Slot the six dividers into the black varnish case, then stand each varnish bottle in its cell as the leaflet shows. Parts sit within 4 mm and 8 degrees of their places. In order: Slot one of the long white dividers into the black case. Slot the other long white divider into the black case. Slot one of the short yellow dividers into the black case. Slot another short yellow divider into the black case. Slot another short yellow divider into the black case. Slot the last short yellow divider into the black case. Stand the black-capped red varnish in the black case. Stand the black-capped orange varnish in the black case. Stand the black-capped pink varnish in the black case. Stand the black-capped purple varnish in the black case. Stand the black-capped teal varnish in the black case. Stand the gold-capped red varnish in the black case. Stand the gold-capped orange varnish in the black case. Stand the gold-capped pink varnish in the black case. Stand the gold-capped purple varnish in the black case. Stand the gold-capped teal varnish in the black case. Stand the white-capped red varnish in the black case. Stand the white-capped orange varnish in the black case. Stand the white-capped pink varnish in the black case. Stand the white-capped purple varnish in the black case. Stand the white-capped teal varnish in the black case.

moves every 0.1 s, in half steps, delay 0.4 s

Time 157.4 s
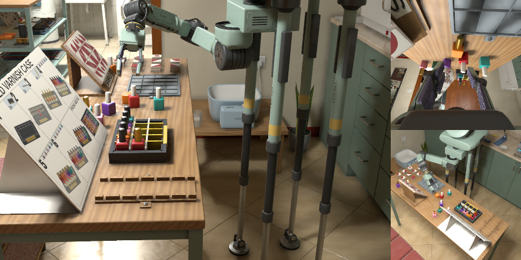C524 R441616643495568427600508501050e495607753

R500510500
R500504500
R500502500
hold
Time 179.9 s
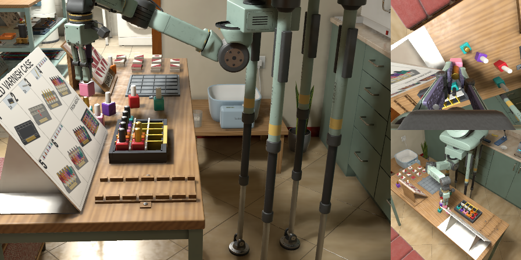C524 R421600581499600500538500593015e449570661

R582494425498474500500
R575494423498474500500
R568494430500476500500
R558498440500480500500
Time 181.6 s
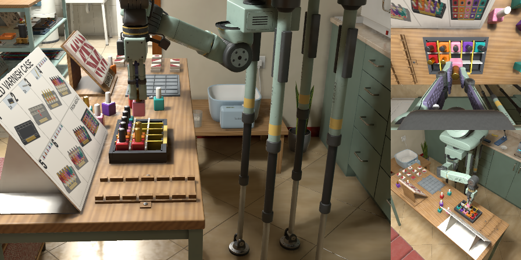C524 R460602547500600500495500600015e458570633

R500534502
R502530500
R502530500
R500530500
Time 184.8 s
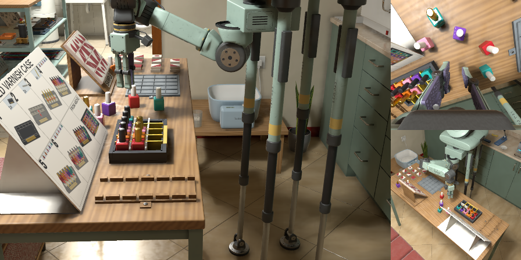C524 R446610598500600498540502592027e449572683

R468500606502528500500
R468500606502528498500
R469500608500528498500
R469502610500528500500
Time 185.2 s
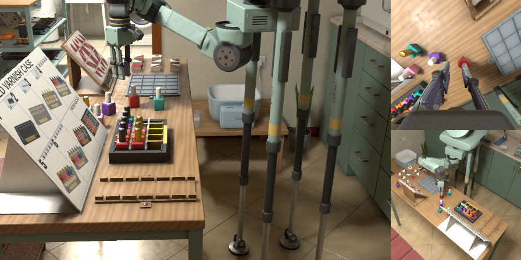C524 R439610621500600499558501581027e454574705

R469502610502528500500e564490566
R469500608502528500500e572474558
R469498608502528500500e563484550
R469500608502528500500e551502543
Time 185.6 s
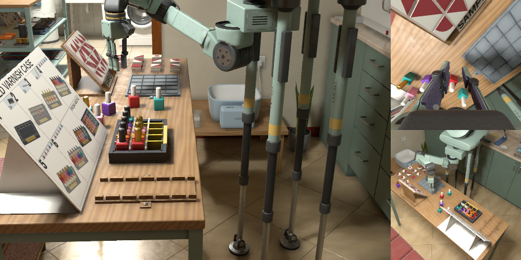C524 R432610644500600498573501568027e463578722

R469502608502528500500
R468502606502526500500
R469500608502528500500
R469502608502528500500
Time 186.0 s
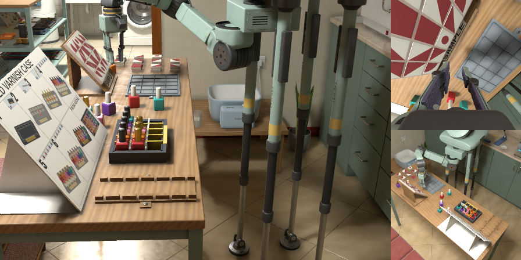C524 R426610667500600499586500551027e477576735

R468502606500528502500
R464502606502528502500
R454500603502528500500
R443500590502526500500
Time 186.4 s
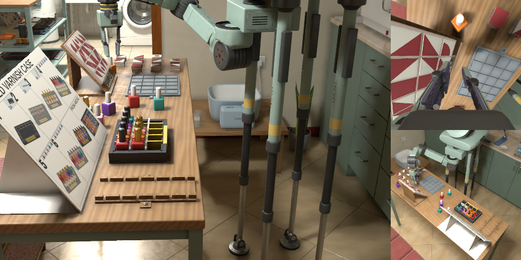C524 R419610690501600499594500533027e485578742

R427500579502524500500
R416500565502522502500
R421502549502520502500
R436504536502514502500
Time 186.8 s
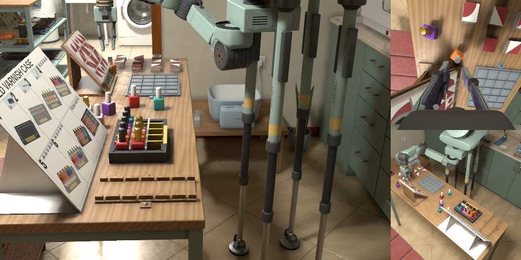C524 R410610712501600499599500513027e489579745

R461510518502508502500
R480518505
R492518500
R498510500
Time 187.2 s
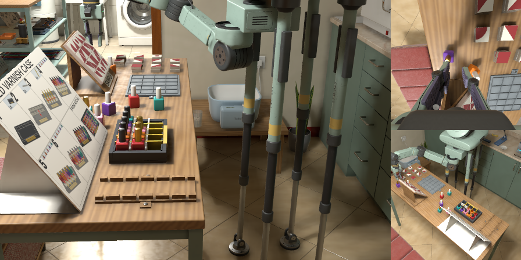C524 R395611725501600499600499497027e480579739

hold
hold
R498500498
hold
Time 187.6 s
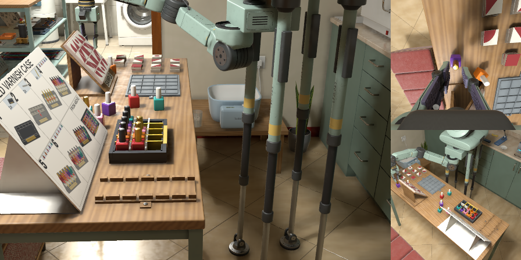C524 R391614727500600499600500495027e476581736

hold
hold
R500512500500502500500
R500524500
R500534500
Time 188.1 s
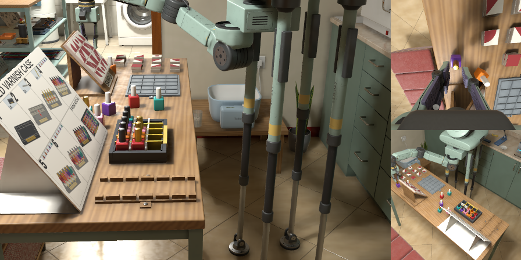C524 R391614727500600500600500495027e476581737

R500538500
R500534500
R500524500
R500516500
R500508500
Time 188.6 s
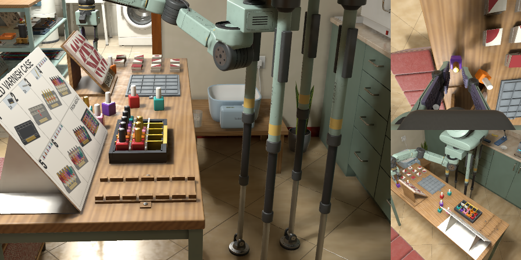C524 R391618727500600500600500494027e477583738

hold
hold
R500498500500500500480
hold
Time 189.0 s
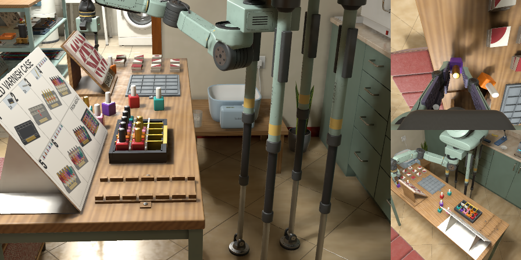C524 R391624727500600500600500494027e477586739

R500500500
hold
hold
hold
hold
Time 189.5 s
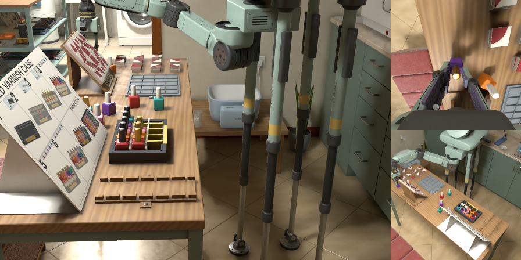C524 R391624727500600500600500494023e477586739

hold
R500498500
R500480500
R500456500
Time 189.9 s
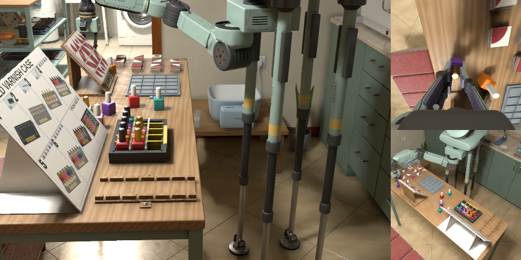C524 R391624727500600500600500494015e477586739

R504428498
R510412493
R529416482
R552432471
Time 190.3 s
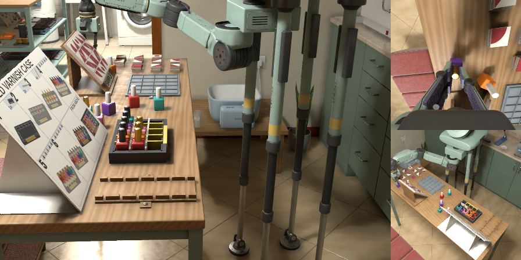C524 R391623727500600500600500494015e477585739

R573462455
R587484441500498498500
R581496423
R569496410498498498500
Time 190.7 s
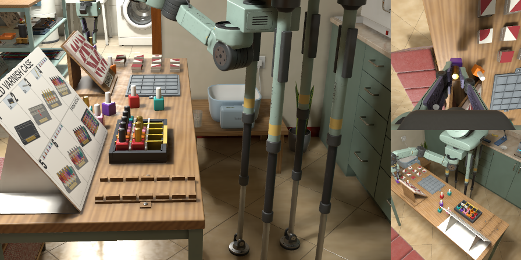C524 R393606725500600500600500494015e478577736

R550498399498498498500
R540498393
R533498390498498498500
R533498388
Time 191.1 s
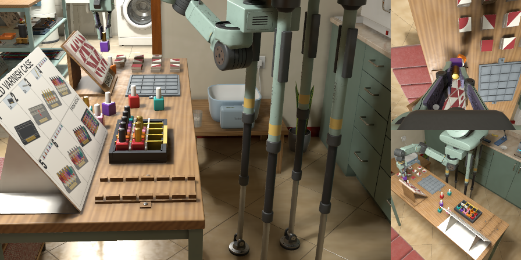C524 R410601713499600501600501495015e489574742

R533498388
R533498392500498500500e474474468
R533498388e472470462
R533496390498498500500e469472456
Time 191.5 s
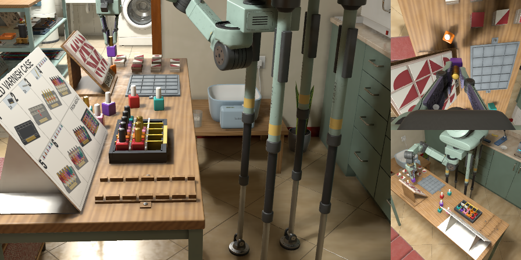C524 R419600692500600500600500497015e488571740

R533498392498498498500e455492455
R531498392e443504449
R533498388498498500500e440500442
R533496388500496500500e438508436
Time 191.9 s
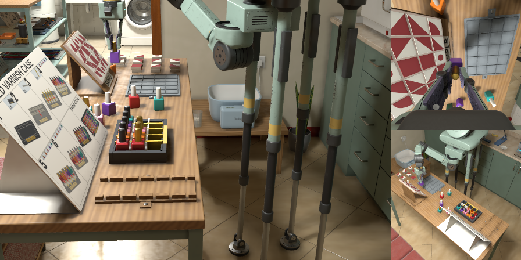C524 R426600668500600501600501498015e482565733

R533496390e443502427
R531498392e453494425
R533498392498498500500e451502419
R535496392e455504413
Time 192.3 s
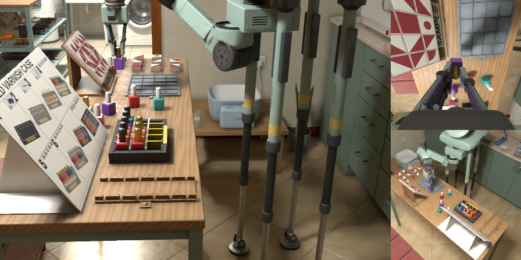C524 R433600645500600500600500499015e472564722

R531498392e464498410
R531498392498498500500e464506402
R533498392e470508398
R534498394500498500500e484498399
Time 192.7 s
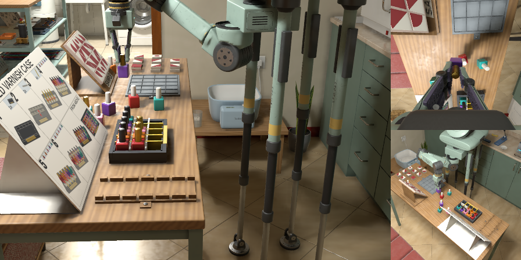C524 R440599622500600501600500501014e460564705

R531496392
R533496388498498502500
R533498390
R533498392498498500500
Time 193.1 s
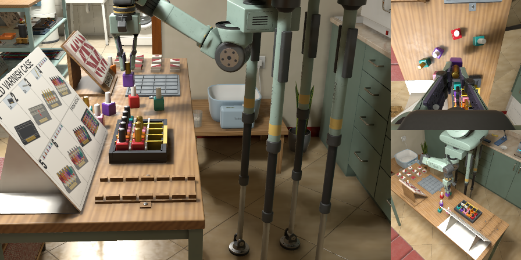C524 R447598599501600500600499502014e453564684

R528498406498498500500
R523500420498498502500
R515508445
R506518474
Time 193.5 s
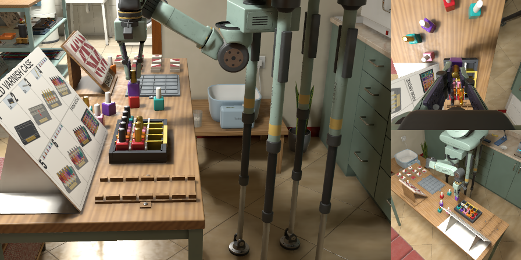C524 R455598575500600501600500503014e453562661

R500518492
R498514498
R500508500
hold
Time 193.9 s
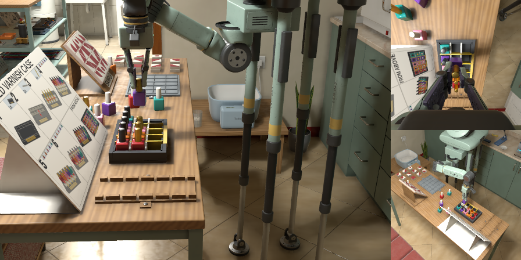C524 R460598558500600501600500505014e457563644

hold
hold
R500500500496498498500
R500500502490498499500e485516517
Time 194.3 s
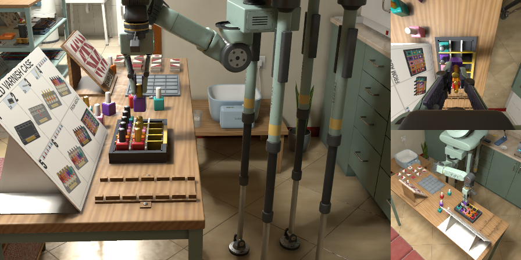C524 R460601557500600500600500505014e456564644

R498498502486500499500e479524523
R498498502484500499500
R498498500484498499500e482520531
R500496502484498499500
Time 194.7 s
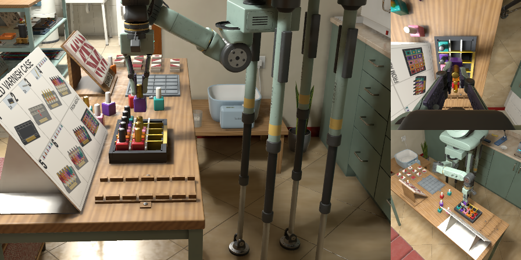C524 R460601557500600498600500505014e456564645

R500496502486500497500
R500498502490500499500
R502502500
R500508500
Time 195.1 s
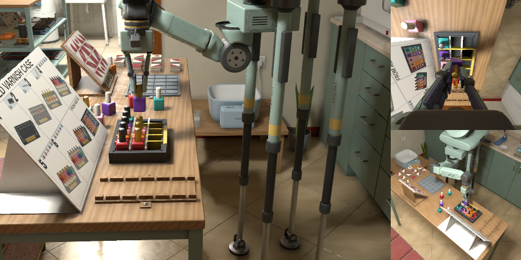C524 R460601558501599486600500506014e452568651

R500508500
R500506500
R500502500
hold
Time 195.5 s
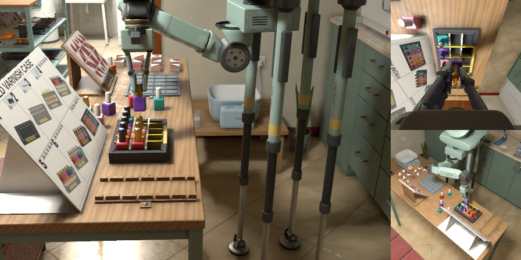C524 R460601558501598481600500506014e450570655

hold
R500498500506500500500
R500494500512500501500
R502492498518502503500
R502490498520502503500
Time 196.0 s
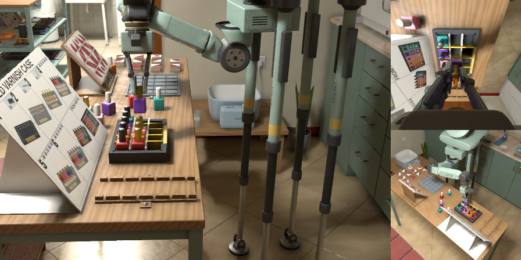C524 R460602558501598481600500506014e450571655

R500492498518502503500
R500496498514502501500
R500502500508502502500
R500506500
